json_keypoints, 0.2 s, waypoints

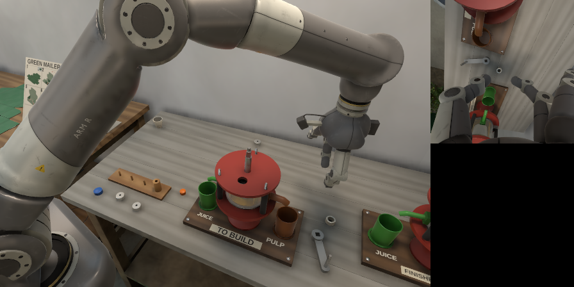R 633 -317 204, 2 3 -100, 87 49 3, 42, tips 0 -36 176, 30 123 159, 0 29 178, -30 124 157. Base. Camera 98 -404 658, 60 51 -61, 63 -77 -3
{"arm": {"points": [630.6, -320.8, 323.8, 606.1, -332.6, 202.9, 660.1, -301.9, 204.9], "thumb": [0.0, -36.3, 175.8], "index": [30.3, 123.0, 158.6], "middle": [0.0, 29.2, 177.9], "ring": [-30.3, 124.4, 157.3]}, "base": [0.0, 0.0, 0.000]}

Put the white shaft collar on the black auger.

{"arm": {"points": [655.7, -355.0, 278.6, 631.5, -366.5, 158.6, 677.6, -340.4, 158.5], "thumb": [0.0, -30.4, 174.8], "index": [30.3, 123.3, 158.3], "middle": [0.0, 21.6, 176.0], "ring": [-30.3, 123.5, 158.2]}}
